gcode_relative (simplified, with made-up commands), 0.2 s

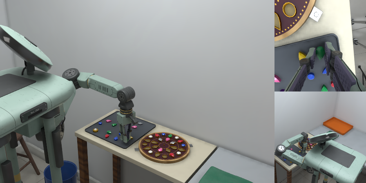R 518 -240 42, 0 -1 -100, -93 36 0, 19. Base. Camera -656 -950 913, 80 44 -41, 49 -87 2

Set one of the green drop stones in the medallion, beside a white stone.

G91 G1 X10.8 Y-17.1 Z15.9 A0.1 B-0.2 C5.0 S16.3
